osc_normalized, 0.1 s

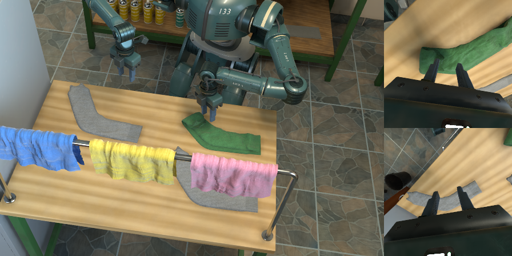R 447 -178 974, 0 0 -100, 17 99 0, 44. L 388 150 876, 6 13 -99, 45 88 14, 41. Base. Camera 1440 508 2210, -57 -23 -79, -45 89 7

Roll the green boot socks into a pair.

[0.000, 0.000, 0.000, 0.000, 0.000, 0.000, 0.20, -0.005, -0.090, -0.024, 0.021, -0.004, -0.026, 0.31, 0.000, 0.000, 0.000]
